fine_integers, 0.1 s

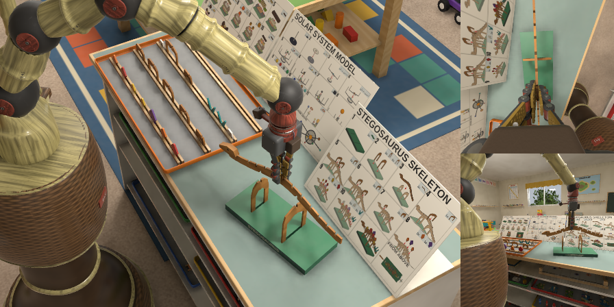R 687 13 203, 0 1 -100, -61 -79 -1, 4. Camera 743 -1068 1466, -11 67 -74, 99 16 -1
68687,1301,20254,-29630,10096,75,440

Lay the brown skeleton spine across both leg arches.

68826,1027,18868,-29659,10098,-6,2
